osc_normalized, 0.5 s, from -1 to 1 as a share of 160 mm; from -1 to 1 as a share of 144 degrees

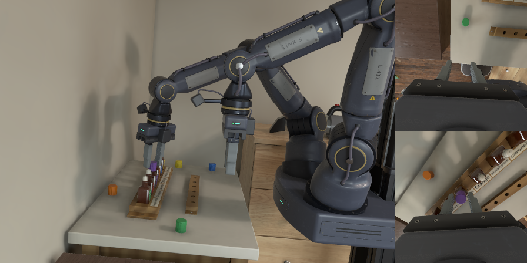R 570 30 95, 8 -7 -99, -65 -76 0, 34. L 362 280 172, 0 0 -100, -1 -100 0, 46. Base. Camera 434 1077 383, 1 -99 -17, -100 -2 8

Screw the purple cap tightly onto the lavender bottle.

[0.001, -0.001, -0.001, 0.002, 0.000, 0.444, 0.37, 0.000, 0.000, 0.000, 0.000, 0.000, 0.000, 0.16, 0.000, 0.000, 0.000]
